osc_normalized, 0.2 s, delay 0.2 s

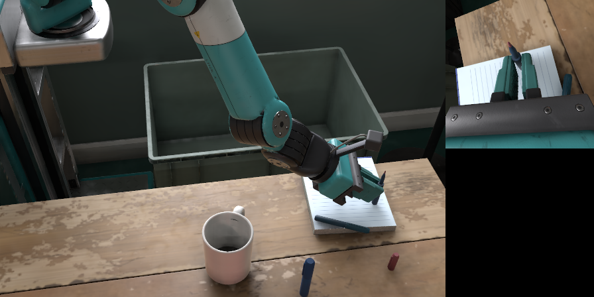R 748 -463 57, 81 -15 -56, -18 -98 0, 10. Camera 413 -1017 743, 9 71 -70, 99 -14 -1

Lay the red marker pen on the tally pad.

[0.000, 0.000, 0.000, 0.000, 0.000, 0.000, 0.29]
